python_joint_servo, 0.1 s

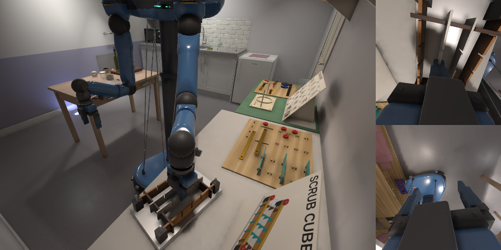R joints 4 -4 119 0 -115 -4, 396 -237 880, 0 0 -100, 0 -100 0, 94. L joints 24 33 68 0 -101 -45, 580 436 880, 0 0 -100, -36 -93 0, 3. Torso joints 701. Base. Camera 916 615 1400, -77 -37 -53, -44 90 1
right.servo_j([0.068, -0.068, 2.081, 0.000, -2.010, -0.068])
right.gripper.move(0.094)
left.servo_j([0.414, 0.570, 1.190, -0.001, -1.758, -0.779])
left.gripper.move(0.003)
torso.move(0.701)
base.move(0.000, 0.000, 0.000)

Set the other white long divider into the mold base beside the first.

left.servo_j([0.415, 0.567, 1.178, -0.001, -1.743, -0.780])
left.gripper.move(0.000)
